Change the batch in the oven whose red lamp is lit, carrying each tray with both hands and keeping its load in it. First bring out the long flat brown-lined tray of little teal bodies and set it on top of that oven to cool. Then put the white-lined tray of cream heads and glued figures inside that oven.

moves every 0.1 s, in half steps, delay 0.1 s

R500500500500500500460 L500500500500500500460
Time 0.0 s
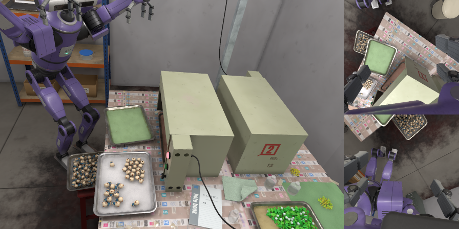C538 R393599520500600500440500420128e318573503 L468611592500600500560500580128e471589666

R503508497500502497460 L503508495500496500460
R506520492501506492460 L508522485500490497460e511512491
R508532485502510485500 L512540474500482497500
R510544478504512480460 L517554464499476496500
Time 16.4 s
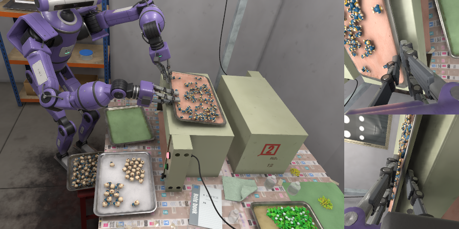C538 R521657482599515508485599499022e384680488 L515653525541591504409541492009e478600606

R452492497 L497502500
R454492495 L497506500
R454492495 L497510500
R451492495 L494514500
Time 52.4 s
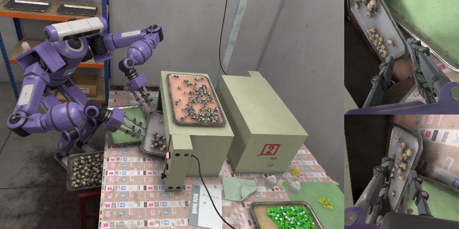C538 R486709476585552501448585500037e352704468 L493709539556575465434566536036e492642635

R506514500500506524500 L500512494501498507500
R504512499500506524497 L499512493501498507497
R503514500501506523500 L499512493501498507500
R506514500501506520500 L502512493501500507500
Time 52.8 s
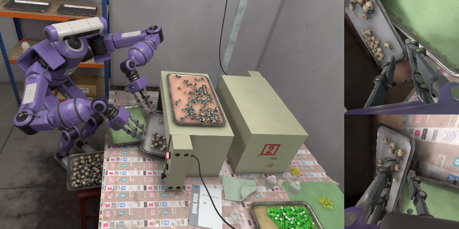C538 R487712476574567497433574502031e361700467 L493711537552578467430562535029e492643634

R513518499499504514500 L508518491500500506500e500500494
R518524500498502510500 L512524489
R521526500500502506500 L515526490
R521526497 L518528490501500502497
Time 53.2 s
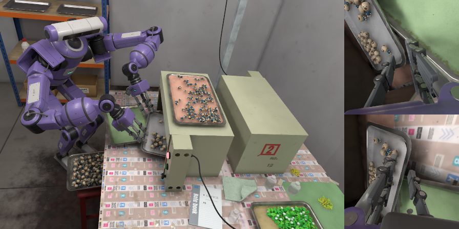C538 R490717476567574495426567504031e369698468 L495716535550580467428560535029e493644632

R520522499 L515524490
R517518498 L512520492
R508510501 L507512496
hold
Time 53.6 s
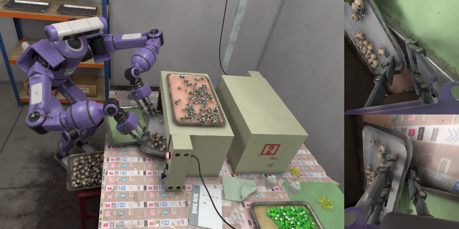C538 R494722476567574495426567505031e373700470 L498721533549581467428559536027e493647630

R500500500
R502500499500500500469 L500500500500500500475
hold
L500500500
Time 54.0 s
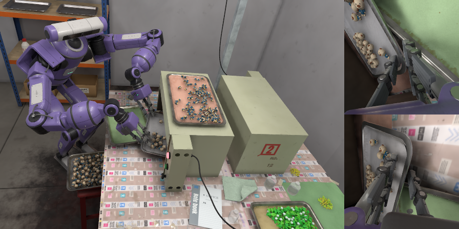C538 R494722476567574495426567505031e373700470 L498721533549581467428559536012e494647630

hold
hold
hold
R500496500
